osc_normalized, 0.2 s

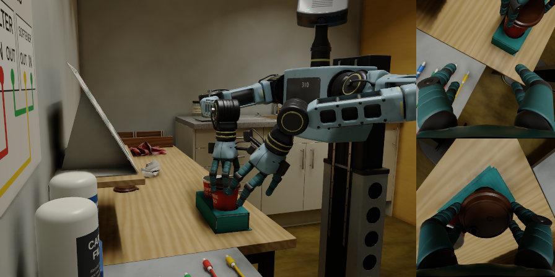R 397 55 125, 0 0 -100, 63 78 0, 79, tips 19 -48 131, 19 48 131, -19 49 132, -19 -46 131. L 402 248 161, 24 -44 -86, -88 -47 0, 99, tips 18 58 131, 19 -58 131, -19 -58 131, -19 58 131. Base. Camera 751 1012 415, -30 -94 -15, -95 30 1

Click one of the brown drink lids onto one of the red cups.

[0.002, -0.002, 0.017, 0.000, 0.000, 0.000, -0.16, 0.000, 0.000, 0.000, 0.000, 0.000, 0.000, 0.000, 0.000, 0.000, 0.000, 0.000, 0.000, 0.000, 0.000, 0.000, 0.000, 0.000, 0.000, -0.78, 0.000, 0.000, 0.000, 0.000, 0.000, 0.000, 0.000, 0.000, 0.000, 0.000, 0.000, 0.000, 0.000, 0.000, 0.000]
